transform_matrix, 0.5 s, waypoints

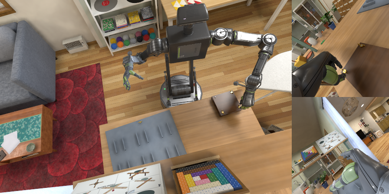R 315 -397 1211, 79 61 -8, 60 -73 32, 96, tips 15 -12 123, 21 106 124, 4 106 125, -13 107 122, -28 104 102. L 480 334 932, 1 0 -100, -96 27 -1, 9, tips 15 -30 124, 15 -63 125, 7 -44 74, -10 -40 66, -21 -39 60. Base. Camera 893 -239 2226, -41 -9 -91, 9 99 -14
right matrix: -0.142 0.600 0.787 0.315 0.301 -0.731 0.612 -0.397 0.943 0.324 -0.076 1.211; gripper: 0.096; thumb: 0.015 -0.012 0.123; index: 0.021 0.106 0.124; middle: 0.004 0.106 0.125; ring: -0.013 0.107 0.122; little: -0.028 0.104 0.102
left matrix: -0.273 -0.962 0.007 0.480 -0.962 0.274 0.001 0.334 -0.003 -0.007 -1.000 0.932; gripper: 0.009; thumb: 0.015 -0.030 0.124; index: 0.015 -0.063 0.125; middle: 0.007 -0.044 0.074; ring: -0.010 -0.040 0.066; little: -0.021 -0.039 0.060
base: 0.000 0.000 0.000

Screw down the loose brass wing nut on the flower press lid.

right matrix: -0.142 0.600 0.787 0.316 0.299 -0.732 0.612 -0.397 0.944 0.322 -0.075 1.212
left matrix: 0.586 -0.811 0.006 0.481 -0.811 -0.586 -0.001 0.334 0.004 -0.004 -1.000 0.932; middle: 0.006 -0.044 0.074; ring: -0.010 -0.041 0.066; little: -0.021 -0.039 0.059
